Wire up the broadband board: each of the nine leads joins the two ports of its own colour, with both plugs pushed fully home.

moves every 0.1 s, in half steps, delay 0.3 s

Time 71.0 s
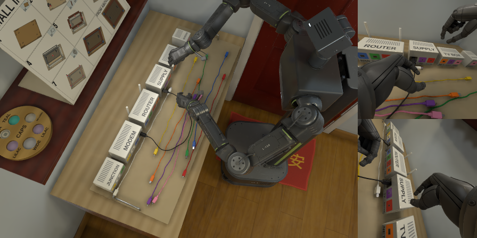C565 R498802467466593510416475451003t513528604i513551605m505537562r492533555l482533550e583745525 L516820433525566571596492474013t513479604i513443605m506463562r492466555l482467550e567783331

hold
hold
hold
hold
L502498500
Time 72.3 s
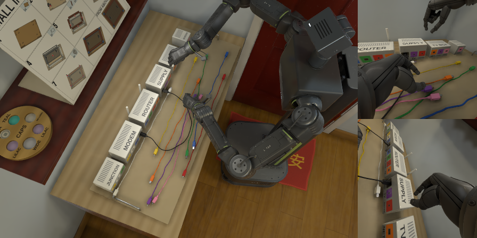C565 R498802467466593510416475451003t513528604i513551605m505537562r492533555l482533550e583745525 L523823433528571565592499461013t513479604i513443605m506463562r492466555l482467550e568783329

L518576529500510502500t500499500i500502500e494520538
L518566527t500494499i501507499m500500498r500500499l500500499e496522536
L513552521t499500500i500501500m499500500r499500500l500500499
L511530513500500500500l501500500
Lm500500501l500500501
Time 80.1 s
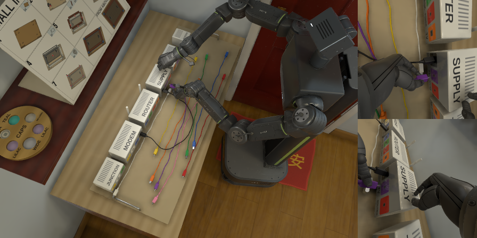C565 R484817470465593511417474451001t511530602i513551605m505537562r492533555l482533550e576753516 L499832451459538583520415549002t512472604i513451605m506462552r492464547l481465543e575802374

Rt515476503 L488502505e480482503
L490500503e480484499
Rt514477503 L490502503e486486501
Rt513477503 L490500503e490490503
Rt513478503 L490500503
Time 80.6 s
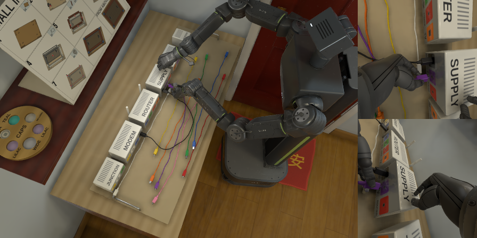C565 R484817470465593511417474451001t512530603i513551605m505537562r492533555l482533550e576753516 L497832452459541582517415551002t512472604i513451605m506462552r492464547l481465543e572799376

L490500503
Rt512479503
hold
hold
L494500504498496496500
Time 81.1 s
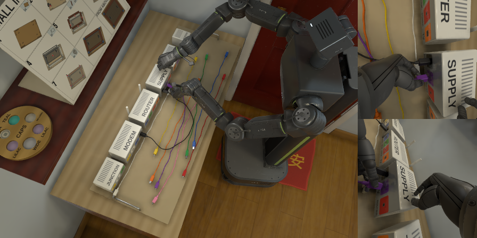C565 R484817470465593511417474451001t512530603i513551605m505537562r492533555l482533550e576753516 L496832452459541582516415551002t511471604i513451605m506462552r492464547l481465543e570797376

Rt512480504 L494500504495492490500e485482513
R502524500t511480504 L492500506495490488500
L490500507495492488500e477470517
R502526500 L488500509495492488500e477468519
Rt511479503 L487498511495492488500e477466521
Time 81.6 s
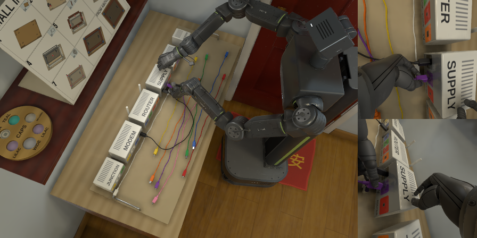C565 R484817470465593511417474451001t512531603i513551605m505537562r492533555l482533550e576753516 L495832452458543580512416552002t510471604i513451605m506462552r492464547l481465543e569795378

R500528500t511479503 L487496513495492488500e479466525
R500528502t511479503 L487496515495494488500e482466527
Rt511478503 L485496515496496492500e483468523
Rt511478503 L485498513e487474519
Le491482513
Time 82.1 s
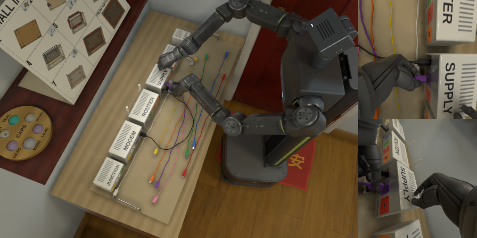C565 R485817470465593511417474451000t511531604i513551605m505537562r492533555l482533550e576753516 L494832453457550575502417556001t507470603i513451605m506462552r492464547l481465543e565790381

Rt511477503
hold
hold
L494502504t507483494i504521491
Rt511476502 L498504500500500500500t502494499i501508498e495498490
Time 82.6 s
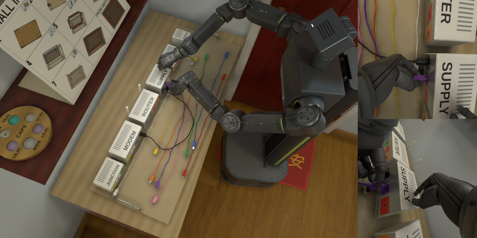C565 R485817470464593511417474451000t510531604i513551605m505537562r492533555l482533550e576754516 L494831453457552574499418557000t505468602i513450605m506462552r492464547l481465543e563787382

L498504498t500501500i500499500
L500504500i500499500
Rt511476503 L508506498502506508500t501502500i500499500
L518506495507510516500t501500500i500501500
L525508490511514521500t501502500i500498500
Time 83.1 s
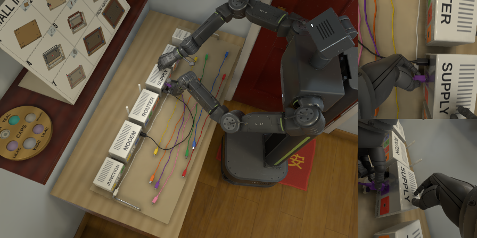C565 R484817470465593511417474451001t511530603i513551605m505537562r492533555l482533550e576753516 L494832453457552574499418557002t504470603i513448606m506462552r492464547l481465543e563787381

L529506488511514521500i500498499
Rt511476504 L521504491509512516500t500502500
Lt500501500i499498499
Rt511477504 Lt503502501m500501504r500502502l500500501
Lt505502501m500502506r500501503l501502505
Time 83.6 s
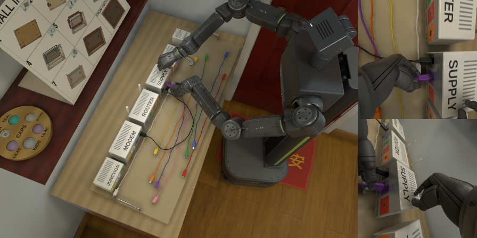C565 R484817470465593511417474451001t511530602i513551605m505537562r492533555l482533550e576753516 L498832452457544579512416553006t505472603i513446605m506462552r492464547l481465543e566794371

Rt512478503 Lt506502501m500501507r500502506l500501503
Lt504501501
Li500501501m499500504r500500503l500500501
Lt501501501m499500502r500500502
L498504500t501496500i500504500m500500502r500500502l501501504
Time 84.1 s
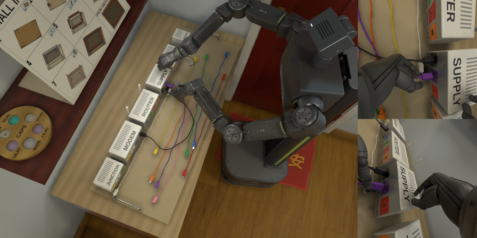C565 R485817470465593511417474451001t511530603i513551605m505537562r492533555l482533550e576753516 L499832451458541581516416551008t511475604i512444605m506464559r492466552l482467547e567794370

L498508500t501495500i501506500
R500528502 L498508500t501495500i501506500
R502530502 Lt501496500i501505500
Lt500496500i501506500
Lt500499499i500503499
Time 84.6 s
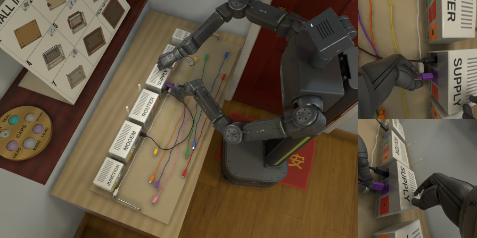C565 R484817470465593511417474451001t511530603i513551605m505537562r492533555l482533550e576753516 L499833451458541581515415551002t512471604i513449606m506464562r492466555l482467550e567795370

Rt512478504 Lt501493498i501508497m500500499l500500499
L498502500t502488496i502513495m500500497r500500497l500500498
Li502513496l501500498
Rt513478503 L498498500t501493498i501508498m500500497l501500498
L496494502m500500497r500500498l501500498
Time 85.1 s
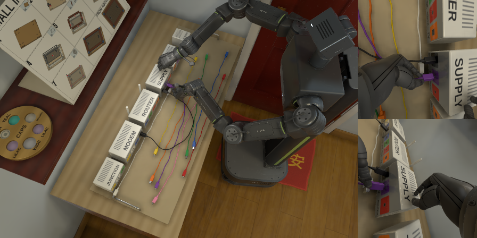C565 R485817470465593511417474451000t511531603i513551605m505537562r492533555l482533550e576754516 L499833451458541581516415551000t512468604i514453605m506464561r492466554l482467550e567795370

Rt513477503 L494492506r500500498l500500498
L493492510m500500497r500500498l500500498
R500530502 L489494511t502491498i502509497r500500498l500500498
R500532502 L487496511t502490497i502511496m500500498r500499498
R500534502 L485498511t502488496i502512495m500499498l500499498
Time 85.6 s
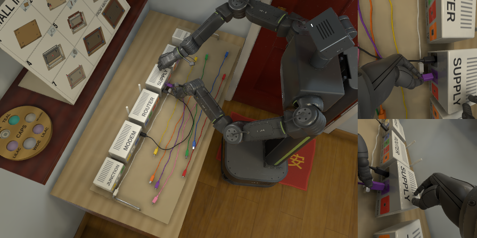C565 R485817470465593511417474451000t511531603i513551605m505537562r492533555l482533550e576754516 L499832452458542581515416551000t512468604i513453606m506463556r492466551l483467546e567794371

R498536502 L483498511t502487495i502514494r500499498
R498536502 L479500511t503485495i503516494
R498538502 L477500511t503485494i503517493m500500499r499499499l500499499
L475502512r499499499
L475502514
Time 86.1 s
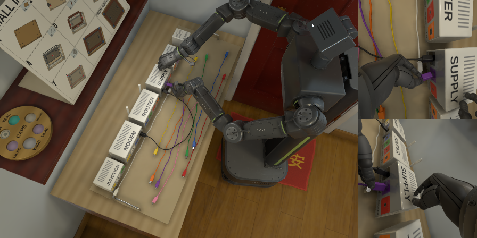C565 R485817470464593512417474451000t510532603i513551605m505537562r492533555l482533550e576754516 L499831452459542581515416551000t511467604i513453606m506462554r492465548l482466544e566793372

Rt515476504 Lt501487495r500499499l500499499
L483498513
R496532504 L488500509
Rt516475504 L492500506
L492500506
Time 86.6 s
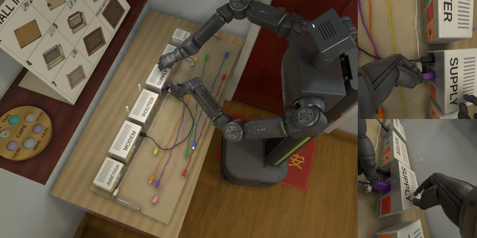C565 R485817469464593512417474451000t508532602i513551605m505537562r492533555l482533550e576754516 L498832452459542580514416552000t513466604i517452606m506463553r491464547l482465543e566793373

Rt517475504
hold
hold
hold
R498524504t516475503 L494500504
R500512504 L498502500t500493497i498512495m500500502r500500501l500500501
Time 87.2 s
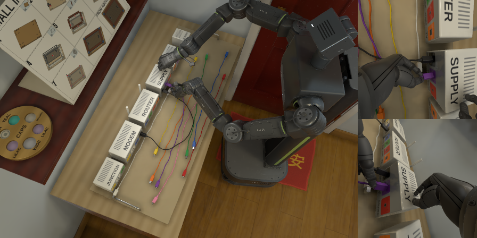C565 R485817470464593512417474451000t509531603i513551605m505537562r492533555l482533550e576754516 L498832452458542581515416552000t514466604i518452606m506463553r492464547l482465542e566794372

R504496502t516474502 L500502500t499504500i496501498m500500505r500502505l501502505
R512480497 L500498498t499511500i496492499r500503506l500501505
R524462493500500500500e509474516 L505484486t499511500i497489500m499500505r500502506l501502505
R536450492e515470521 L510468469t500511500i497488500m499500505l500501503e494496462
R541444490500500502500t500498500e517470523 L512462465498508506500t500505500i497491500m500501503r500499503
R545446485t490515500 L508464469497516512500t500501500m500501502r500500502l500500501
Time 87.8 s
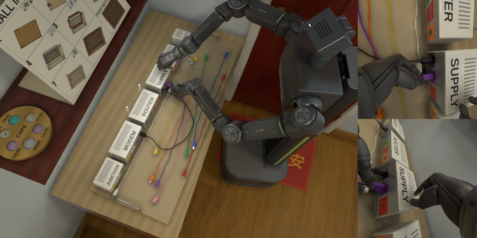C565 R485815470465593511417475451011t520520606i513551605m505537562r492533555l482533550e577751518 L498832452459542581515415551004t513472604i514450605m506463558r492466552l482466547e566795370

R545456483502500502500t489519499 L505472478493526518500i499499500
R541466488t492516498 L503476486493532522500i501503500m500500501
R529478490t496509498 L503478490491536525500t500499500i501504500
L506476492492538527500
L506476492492540529500
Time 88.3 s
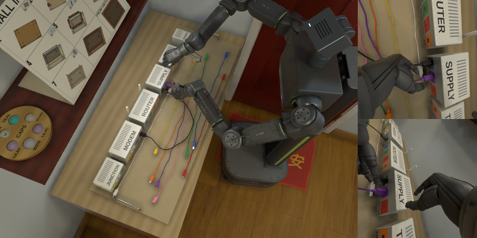C565 R493805467464593512417474451009t515522606i513551605m505537562r492533555l482533550e581746523 L499825447463541584526418551015t512479604i512439605m505464562r492466556l482467550e565793361

L506478494492540529500
L508478496492538527500
L508480498492538527500
L512482501492538527500e490480475
L514486501492538527500
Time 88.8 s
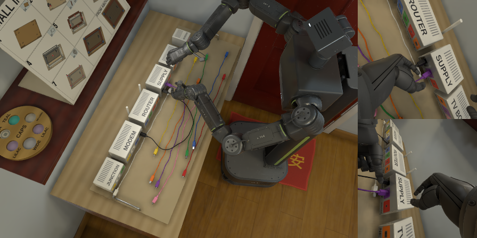C565 R496803467464593512417474451003t513528604i513551605m505537562r492533555l482533550e582746524 L500821446480541589554429545013t513479604i513443605m505464562r492466556l482467550e564791354

L516486503492538527500
L516488503492538527500
L518490507492540527500
L521490509492540527500
L525494509492538527500
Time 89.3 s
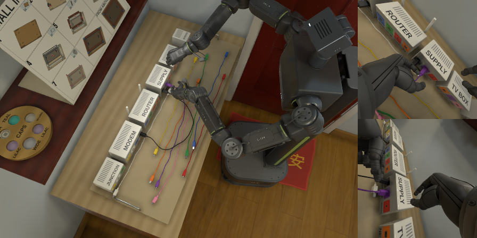C565 R496803467464593512417474451003t513528604i513551605m505537562r492533555l482533550e582745524 L503818446496544590577444531013t513478604i513443605m505464562r492466556l482467550e563788349

L527496510492538527500
L529498512492538529500e489480491
L529500514492538529500
L533502516492538527500
L535504516492540527500
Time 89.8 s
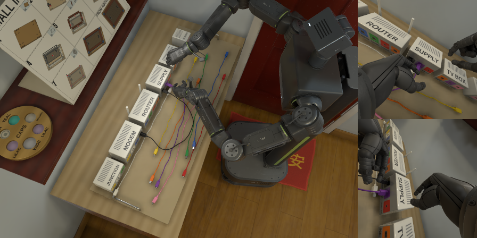C565 R496803467464593512417474451003t513528604i513551605m505537562r492533555l482533550e582746524 L508816448511551585592462510013t513478604i513443605m505464562r492466556l482467550e561784347

L539506518492540527500
L539508520492538527500
L543510521492538527500
L545512521492538527500
L547514521491538525500
